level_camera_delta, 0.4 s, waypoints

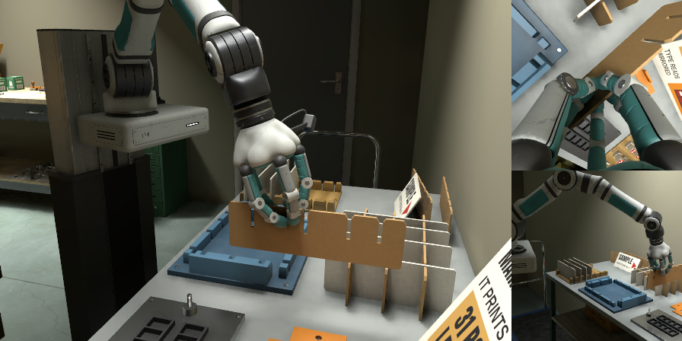R 50 255 623, 32 94 -10, -30 0 -95, 11, tips 0 -9 146, 11 -3 148, 9 13 147, -9 13 147, -11 -3 148. Base. Camera 416, 0 28 96, 100 0 0

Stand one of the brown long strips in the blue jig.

R498486513499480500489t500502499i495504497m498496498r502496498l505504497 B500500500
